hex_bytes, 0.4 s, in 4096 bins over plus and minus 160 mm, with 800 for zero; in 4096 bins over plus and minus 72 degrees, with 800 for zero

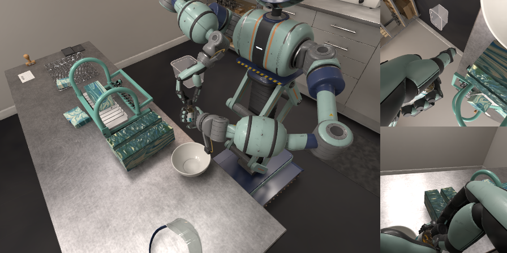R -45 529 630, -6 91 -42, -100 -5 2, 15, tips 15 28 124, 20 60 126, 4 57 125, -12 52 122. L -105 596 617, -96 8 28, -29 -40 -87, 0, tips 69 -93 80, 21 -34 69, 5 -32 68, -11 -31 64. Camera 775, -5 73 69, 100 7 0

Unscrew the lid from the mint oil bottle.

81E8077FE8078043B8FF8800800800800800800800800800800800800800800800800800800FFF8008008007FE7FD80A8017FE80A7F67FE814
